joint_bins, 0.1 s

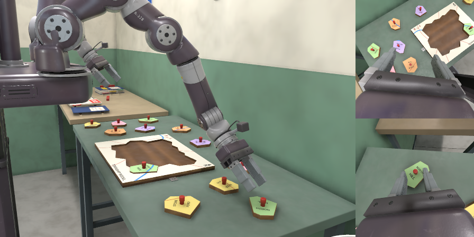R joints 14 53 63 40 83 -41 147, 496 -445 68, 22 -72 -66, -96 -29 1, 42. L joints 58 23 23 129 81 43 -5, 319 319 253, 55 -40 -73, -69 -71 -13, 94. Torso joints 830. Base. Camera -36 -1005 431, 45 86 -25, 89 -46 2

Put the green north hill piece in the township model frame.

130 132 125 125 128 129 127 115 128 128 128 128 128 128 128 255 128 128 128 128
